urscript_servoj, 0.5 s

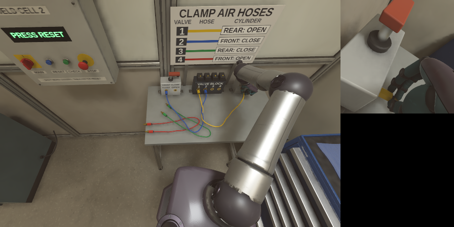R joints 17 66 26 62 108 -59 -69, 717 -140 57, 7 2 -100, 26 -97 0, 5, tips 14 34 124, 24 56 125, 7 52 125, -10 43 56, -22 41 51. Torso joints 740. Base. Camera 9 170 762, 52 13 -84, 25 -97 0
servoj([0.2976, 1.1495, 0.4610, 1.0836, 1.8771, -1.0294, -1.2068])
rq_move(242)
set_thumb([0.014, 0.034, 0.124])
set_index([0.024, 0.056, 0.125])
set_middle([0.007, 0.052, 0.125])
set_ring([-0.010, 0.043, 0.056])
set_little([-0.022, 0.041, 0.051])
set_torso([0.740])
set_base([0.000, 0.000, 0.0000])

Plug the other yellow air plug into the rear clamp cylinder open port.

servoj([0.2627, 1.2041, 0.4755, 0.9628, 1.8907, -1.0643, -1.2567])
rq_move(255)
set_thumb([0.017, 0.053, 0.117])
set_index([0.022, 0.047, 0.122])
set_middle([0.005, 0.045, 0.121])
set_little([-0.021, 0.041, 0.052])
set_base([0.000, 0.000, -0.0003])
